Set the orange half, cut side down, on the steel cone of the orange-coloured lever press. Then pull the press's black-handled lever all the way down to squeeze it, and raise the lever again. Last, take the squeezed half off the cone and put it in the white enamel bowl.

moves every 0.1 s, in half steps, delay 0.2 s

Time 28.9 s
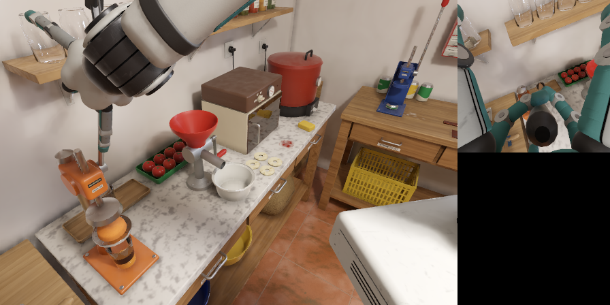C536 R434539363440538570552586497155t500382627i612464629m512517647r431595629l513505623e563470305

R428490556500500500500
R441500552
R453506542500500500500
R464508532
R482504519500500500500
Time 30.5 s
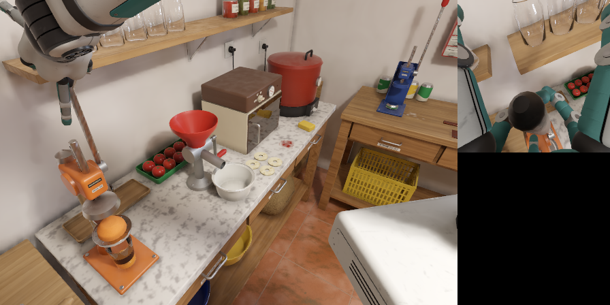C536 R412537380441540570553585496155t500382627i612464629m512517647r431595629l514505622e544482313

R504498499m504506500r504494506l492497510
Rr507490509l489496511
Rm504506499r507490509
Rm504506500r506492507l491497507
Rm505507500l491497506
Rm505508501r502498502l491497506
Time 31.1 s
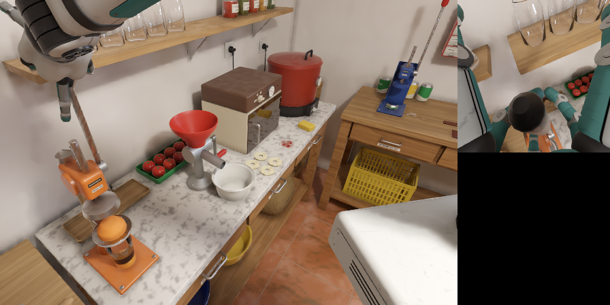C536 R412537380441540570553585496152t500382627i612464629m516522646r437586638l504501632e544482313

Rm506508501l491497505
Rm506508501l491497504
Rm506508500l491497503
Rm506508500l491497503
Rm506508499l490497503
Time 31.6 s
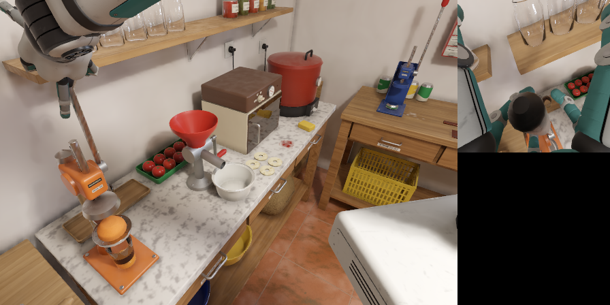C536 R412537380441540570553585496158t500382627i612464629m524533647r440583640l491497640e544482313

Rm506508499l490497503
Rl490497503
Rl490497503
Rl490497502
R504496499l490497502
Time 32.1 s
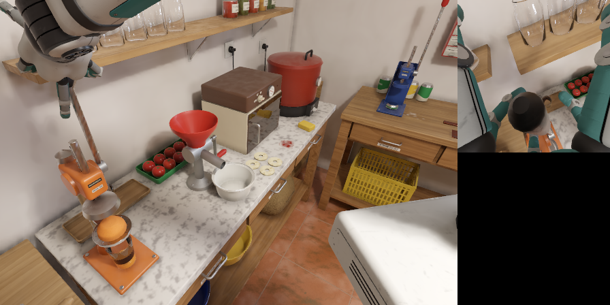C536 R412537380441540570553585496158t500382627i612464629m532543647r440583640l478493644e544482313

Rl490497501
Rl490496501
R504498499l490496501
Rl490496501
R512492490l489497500
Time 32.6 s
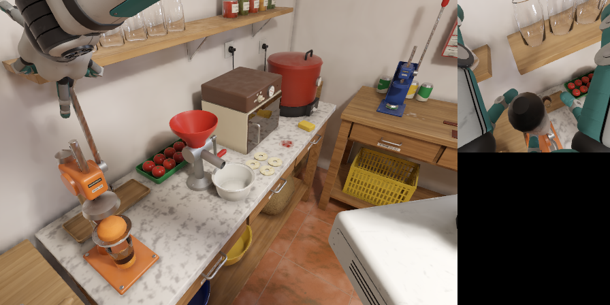C536 R412537380441540570553585496158t500382627i612464629m532544646r440583640l463488647e545482313

R525484474l490497500
R539474454l491498499
R552470441
R555488433500498498500
R551522436503496496500l499499500
